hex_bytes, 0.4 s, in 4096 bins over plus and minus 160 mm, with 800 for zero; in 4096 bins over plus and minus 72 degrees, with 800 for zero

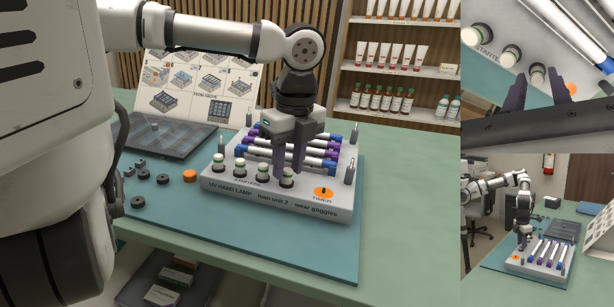R 111 310 507, 0 100 0, 88 0 47, 33. Base. Camera 394, 0 48 88, 100 -1 0

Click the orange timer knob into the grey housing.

87179C65B8008007F2B21800800800
